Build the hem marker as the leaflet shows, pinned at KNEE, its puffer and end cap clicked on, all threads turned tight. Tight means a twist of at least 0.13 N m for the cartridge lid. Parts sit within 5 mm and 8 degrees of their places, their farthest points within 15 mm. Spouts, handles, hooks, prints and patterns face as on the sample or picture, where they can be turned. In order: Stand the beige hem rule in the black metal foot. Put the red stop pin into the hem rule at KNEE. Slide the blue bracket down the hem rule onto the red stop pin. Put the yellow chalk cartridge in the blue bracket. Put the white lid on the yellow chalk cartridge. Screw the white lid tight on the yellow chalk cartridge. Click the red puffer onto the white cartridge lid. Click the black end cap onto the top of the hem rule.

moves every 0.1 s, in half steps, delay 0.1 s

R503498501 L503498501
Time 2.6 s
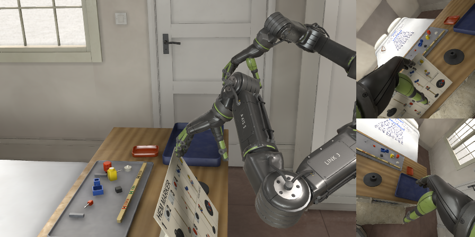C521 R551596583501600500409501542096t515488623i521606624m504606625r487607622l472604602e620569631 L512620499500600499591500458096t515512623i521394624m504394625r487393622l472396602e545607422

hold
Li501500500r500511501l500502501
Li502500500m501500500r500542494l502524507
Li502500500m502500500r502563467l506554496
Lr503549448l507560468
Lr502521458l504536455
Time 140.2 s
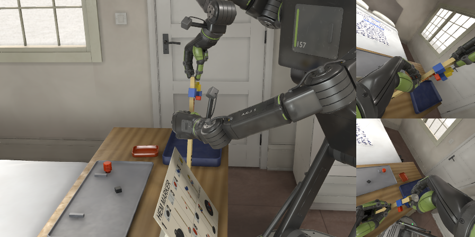C521 R510580561496600498451500587019t514530624i524561626m505566626r490543556l478542551e505506607 L505612548521525595598502478000t516460623i523448625m506449624r490458558l479459553e577568470

Ri499495498
hold
hold
hold
Lr499500499l500500499
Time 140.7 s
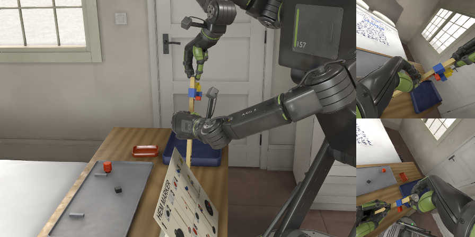C521 R510580561496600498451500587018t514530624i524561625m506567626r490543556l478542551e505506607 L505612547520525595598502478000t516459622i523448625m506449623r490457557l478458552e577568470

hold
hold
hold
hold
R497484499 L496506498
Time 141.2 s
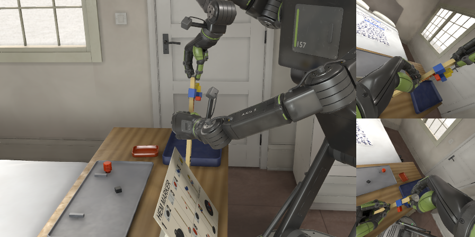C521 R510580561496600498451500587018t514531624i524561625m506567626r490543556l478542551e505506607 L505612547520525595598502479000t516459622i523448625m506449622r489457556l478458551e577568470

R496466500 L489506481
R497464502t501508498i500497499 L483508464
R498474504t500506498i500498499m500493497 L481508456500500500500
R497486502 L482508457
R496496500t500508498m500494498 L482508466i499504498
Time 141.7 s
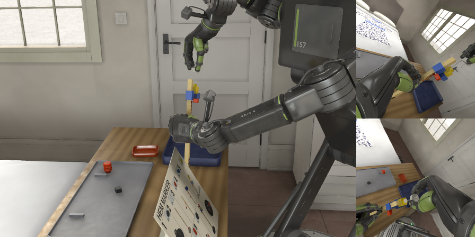C521 R510573561496600498451500587018t516530624i524560625m506566625r490543556l478542551e507503609 L503612540521525595598502478000t516459622i523448625m506449623r489457556l478458551e577568470

Ri500499500 L487506482
hold
L498506504
hold
hold
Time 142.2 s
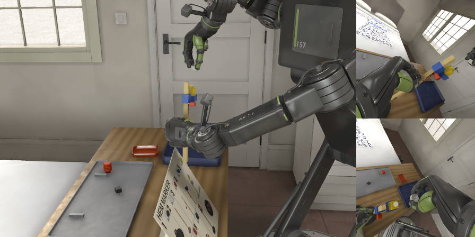C521 R510572561496600498451500587019t516530624i524561625m506566625r490543556l478542551e507503610 L501612535521525595598502478000t515459622i523448625m506449623r489457556l478458551e576568471

hold
hold
Ri499498499
Rm500493497
Rt500509498 L495506499
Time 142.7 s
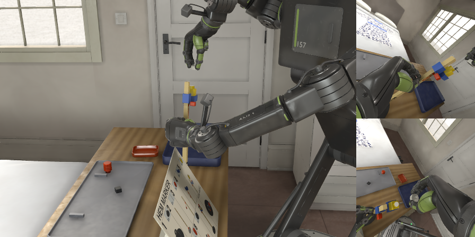C521 R510572561496600498451500587019t516530624i524560625m506566625r490543556l478542551e507503610 L501612535521525595598502478000t516459622i523448625m506449623r489457556l478458551e576568471

L487506487
Rt499508498i500499500m500494498 L485506483
L490506492
hold
hold
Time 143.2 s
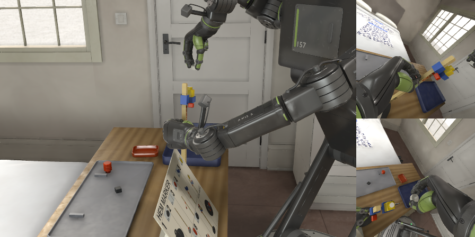C521 R510573561496600498451500587019t515529624i524561625m506566625r490543556l478542551e507503610 L499612532521525595598502478000t516459622i523448625m506449623r489457556l478458551e576568472

hold
hold
hold
hold
L489506490
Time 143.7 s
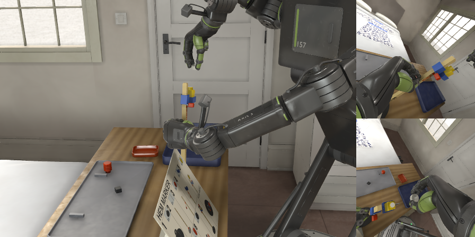C521 R510572561496600498451500587019t515529624i524560625m506566625r490543556l478542551e507503610 L500612532521525595598502478000t516459622i523448625m506449623r489457556l478458551e576568472

Rt500509498i499498500m500493498 L483506480
L486506485
hold
Rt500510498
Rt500508498
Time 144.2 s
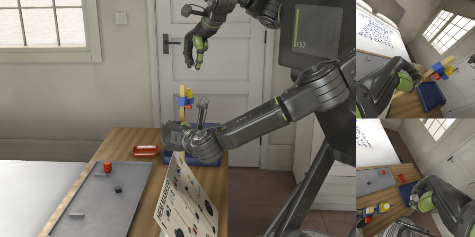C521 R510572561496600498451500587019t515530624i524560625m506566625r490543556l478542551e507503610 L498613529521525594598501478000t516459622i523448625m506449623r489457556l478458551e575568474

hold
hold
hold
L492504498t500496499
L489504493t500505501i501495500m500492502r500500502l500501501
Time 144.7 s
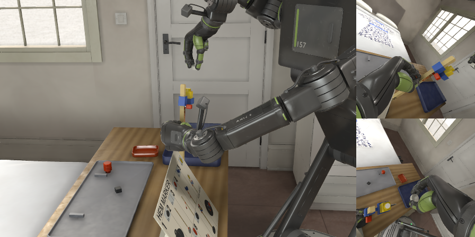C521 R510572561496600498451500587019t515529624i524560625m506566625r490543556l478542551e507503610 L498612529521525594598501478000t516459622i523448625m506449623r489457556l478458551e575568474

Lt499519503i501487501m501479503r500501503l501501503
L494504501501500502500t500527502i502477501m500475502r501502508l501502507
Lt500522501i501480500m500479500r500501505l501501504
L494504501500500500500t500512500i500479499
Li499490500r500500502l500500502
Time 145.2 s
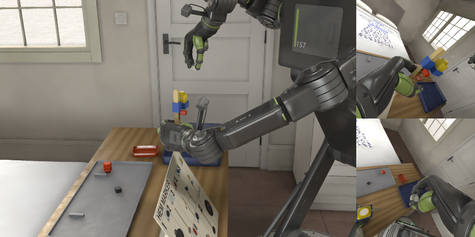C521 R510572561496600498451500587019t515529624i524560625m506566625r490543556l478542551e507503610 L498612528521525595598502478042t515483624i524428625m507424625r490459563l479461557e574569474

Li499496500m500499500r500501503
Li500501500r500500502
R494504494500498500500 Lr500500501l501500501
R490504487500494500500
R484506473500486500500
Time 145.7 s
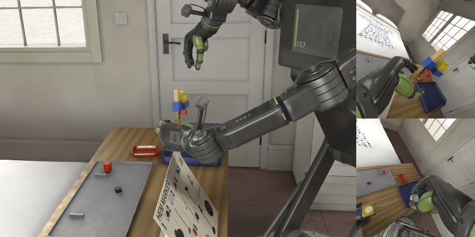C521 R510573561496600498451500587019t515529624i524560625m506566625r490543556l478542551e507503609 L497612528521525595598502478054t515487624i524418625m507419625r490459566l479461559e574569474

R478508459497478499500
R472510445497472499500
R468510435498468501500
R468514431498468501500
R467516433497468499500t499509498i500498499e506498452
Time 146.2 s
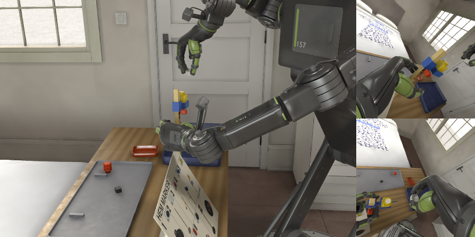C521 R505574549497600496434501575019t515529624i524560625m506566625r490543556l478542551e506504602 L497612528521525595598502478054t515487624i524418625m507419625r490460566l479461559e574569474

R472518445497472499500t500510497m499492497
R478520459498480501500t500511497i500497499
R485520474498488501500
R491516489498494501500
R495512496
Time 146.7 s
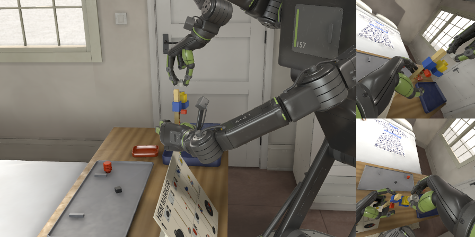C521 R499578535498600494419501559018t515530624i524560625m505566625r490543556l478542551e505507595 L497612528521525595598502478054t515487624i524418625m507419625r490460566l479461559e574569474

hold
hold
hold
R496504500
R496506500498500501500
R497510499
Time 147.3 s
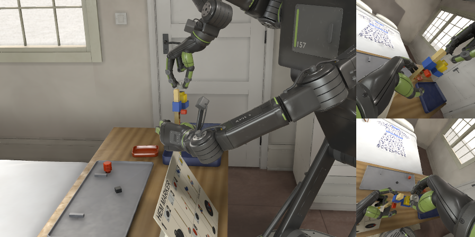C521 R499580535497600494419501558018t515530624i524560625m505566625r490543556l478542551e505507594 L497612528521525595598502478054t515487624i524418625m507419625r490460566l479461559e574569474

R497510499498500501500
R497510499
R497512499
R497512499
R497512499
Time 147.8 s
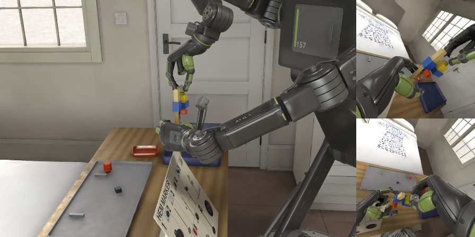C521 R499582534496600493419501558018t515530624i524560625m505566625r490543556l478542551e505508594 L497612528521525595598502478054t515487624i524418625m507419625r490460566l479461559e574569474

R496512500
R496502500
R496500500
hold
hold
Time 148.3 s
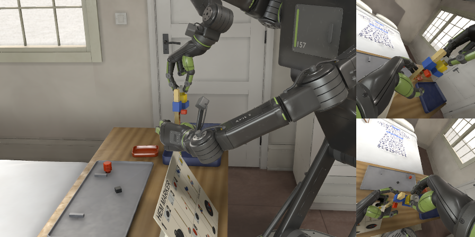C521 R499582534496600493419501558018t515530624i524560625m505566625r490543556l478542551e505509593 L497612528521525595598502478054t515487624i524418625m507419625r490460566l479461559e574569474

hold
hold
R496496500m501491496
R496492500
hold
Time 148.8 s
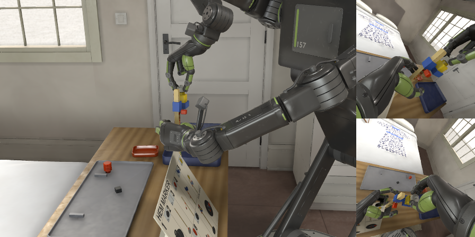C521 R499581534496600493419501558018t515530624i524559625m506566625r490543556l478542551e505509594 L497612528521525595598502478054t515487624i524418625m507419625r490460566l479461559e574569474

hold
hold
R497502499503500501500
R498504497507500500500
R498508497507500500500
R496510498
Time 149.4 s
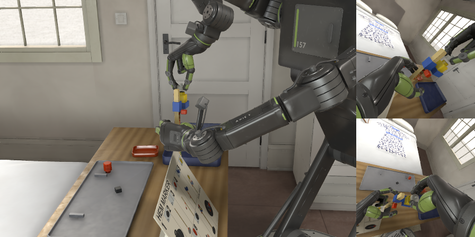C521 R499581534496600495419500558018t515530624i524559625m507566625r490543556l478542551e505508592 L497612528521525595598502478054t515487624i524419625m507419625r490460566l479461559e574569474

R496512498
R497512499
R496512500500500500500
R496512500
R497514499
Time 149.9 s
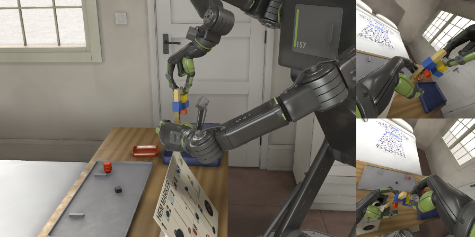C521 R499583534495600497419498558018t515530624i524559625m507566625r490543556l478542551e505509590 L497612528521525595598502478054t515487624i524419625m507419625r490460566l479461559e574569474

R497514499
R496502500
hold
hold
hold
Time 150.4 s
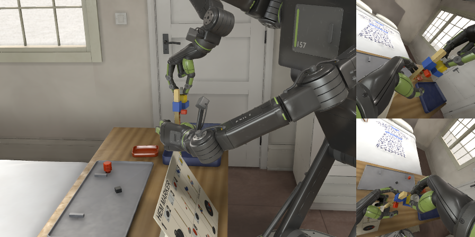C521 R499584534495600497419498558017t515530624i524559625m507565625r490543556l478542551e505510590 L497612528521525595598502478054t515487624i524419625m507419625r490460566l479461559e574569474

hold
hold
R498504501499514498500
R497504502499532498500
R494506501498564497500
R492506502495594496500
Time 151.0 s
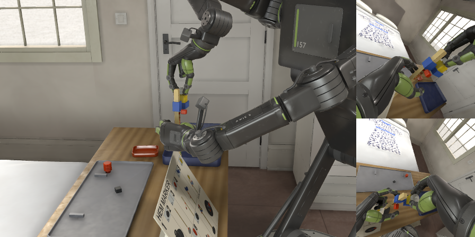C521 R499584534496600497429499571017t515530624i524559625m507565625r490543556l478542551e505510589 L497612528521525595598502478054t515487624i524418625m507419625r490460566l479461559e574569474

R493506504495608496500
R494506506496610493500e504518467
R494506506496610493500
R496506505497602495500t501509498i499499500m499494498
R496506505498564497500t500503500i500499500m500498500
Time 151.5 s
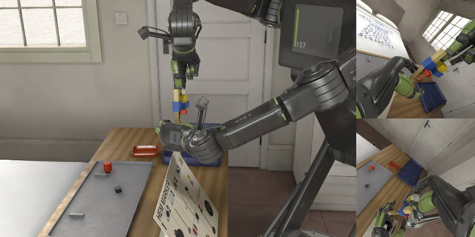C521 R498584535497600496520504598017t515530624i524559625m507565625r490543556l478542551e505517582 L497612528521525595598502478054t515487624i524419625m507419625r490460566l479461559e574569474

R497504502t500499500i500501500m500501500
Rt500497500i500503500m500503500 L495504499
Rt500495500i500506500m500505500
Rt500491499i500512500m500509500r500498504l501498504
Rt501491499m500504500r500499503l500499503
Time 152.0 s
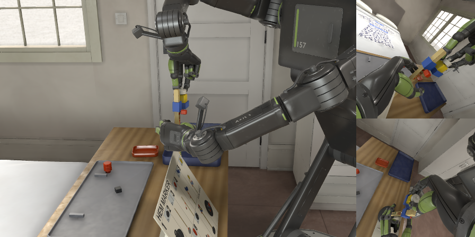C521 R498584535497600496538504592027t514525625i524564625m506570625r490543556l478542551e504519582 L497612528521525595598502478054t515487624i524419625m507419625r490460566l479461559e574569474

Ri500507500r500498506l501498505
Rt501496500r500499504l500500503
Rt500501500r500500504l500500503
Rt500502501r500500502l500500502
Rr500500502
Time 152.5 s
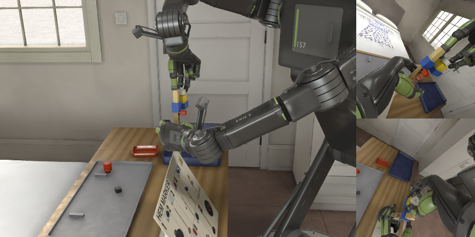C521 R498584535497600496538505592040t515518624i524573625m506573625r490541563l478540557e504519582 L497612528521525595598502478054t515487624i524419625m507419625r490460566l479461559e574569474

Rr500500502l501500501
Rr500500502l501500501
R496502500r500499501
R497496502l500499501
R499490505t500494500i500507501m500507501
R504486514499496503500t500493500i500508501m500508501
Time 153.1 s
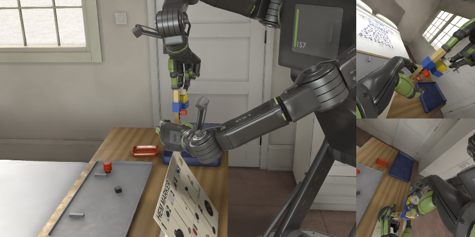C521 R498583535497600496538504592039t515520625i524573625m506573625r490540566l479539559e504519583 L497612528521525595598502478054t515487624i524419625m507419625r490460566l479461559e574569474

R510486524498492504500i500506500m500507500
R517496541495484508500t500497500
R524506556494478510500
R531520568494472513500e502470557
R536532576495468515500
